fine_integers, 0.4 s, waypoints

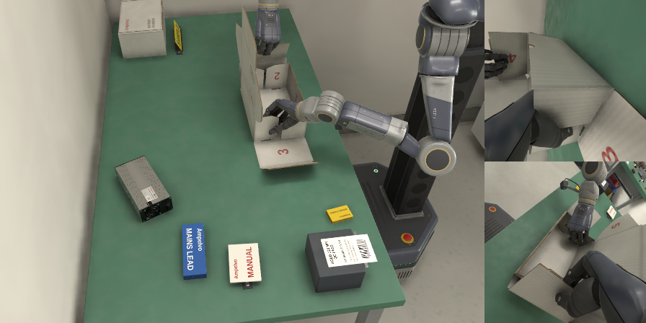R 447 -114 177, 11 -30 -95, 1 95 -30, 0, tips 15 32 124, 21 46 124, 4 47 124, -12 48 121, -28 50 110. L 470 104 41, 66 0 -76, -1 100 -1, 0, tips 14 -41 124, 22 -53 127, 6 -52 125, -13 -50 121, -27 -49 109. Base. Camera 705 1147 1019, -9 -68 -72, -99 15 -1
44707,-11352,17737,-141,29992,-4624,0,1465,3181,12403,2134,4559,12396,444,4694,12439,-1205,4810,12137,-2790,5047,11001,46961,10430,4080,-175,24268,-81,0,1362,-4109,12426,2193,-5346,12659,564,-5223,12452,-1288,-5006,12130,-2698,-4940,10861,0,0,0

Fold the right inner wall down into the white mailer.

44775,-10365,17689,-27,29928,-4813,0,1606,4903,11857,2057,4150,12203,453,4570,12363,-1152,4588,12070,-2696,4811,10916,47016,10510,3354,-88,24121,-145,0,2079,-8168,10004,1804,-2671,11406,458,-4400,11963,-1194,-4561,11927,-2666,-4855,10828,-13,16,2
